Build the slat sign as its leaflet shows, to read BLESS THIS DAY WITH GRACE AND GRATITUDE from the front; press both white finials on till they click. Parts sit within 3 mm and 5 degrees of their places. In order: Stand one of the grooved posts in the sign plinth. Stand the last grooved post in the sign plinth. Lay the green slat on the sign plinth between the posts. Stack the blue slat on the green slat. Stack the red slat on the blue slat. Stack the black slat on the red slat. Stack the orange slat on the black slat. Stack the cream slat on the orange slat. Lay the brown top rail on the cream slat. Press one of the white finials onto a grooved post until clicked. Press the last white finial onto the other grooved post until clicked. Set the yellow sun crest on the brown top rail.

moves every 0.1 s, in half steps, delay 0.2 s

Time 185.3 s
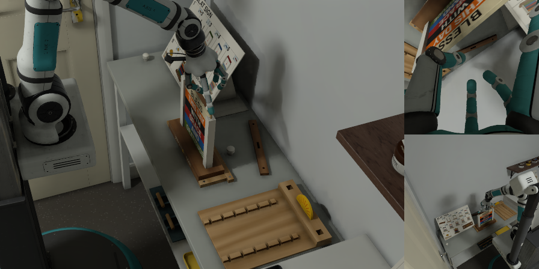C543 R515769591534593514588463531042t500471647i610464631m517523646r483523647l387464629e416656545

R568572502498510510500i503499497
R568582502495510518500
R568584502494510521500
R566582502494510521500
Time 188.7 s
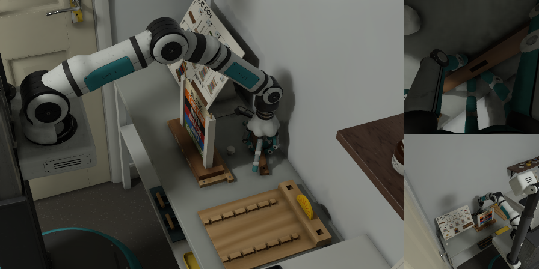C543 R559836593500600500600500509032t500476647i610464631m514519647r486519647l387464629e481713566

R501498498t500507496i501500499m497495497r504495497l502500502
R499488497t500513493i498501501m494491494r506490494l506502505
R499474497t500517490i495502504m492488492r508487492
R497448497i494502505l506502505
R491430496500498500500t500517491i496501503m495488494r505488494l506502505
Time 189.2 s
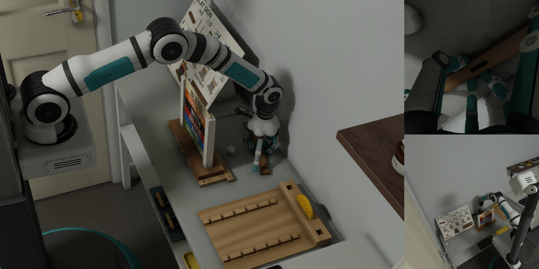C543 R559835593500600500600500509028t500478647i609465633m512518646r488518647l389464630e481712566

R476418495500494500500i498500502m497488495r503488494l506502505
R460414493500492500500m498487495l506502504
R450410492500492500500i499500500m499487495r502487495l506502504
R447412493499490502500i499500501r501487495l506502504
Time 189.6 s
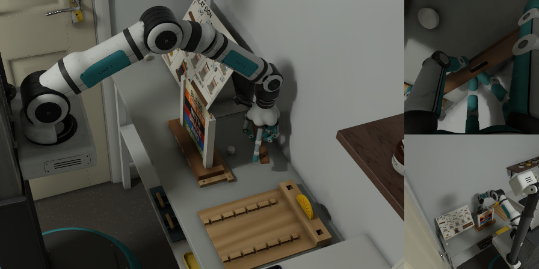C543 R557821593500600500599500511024t500479646i601467640m509517645r491517645l396466637e476702565

R447412493499490502500i497501502l507502504
R447414493499490502500i496502503m499487495r500487495l506502504
R443414491499490502500i498501501m500487495
R439418492501490503500l504501502
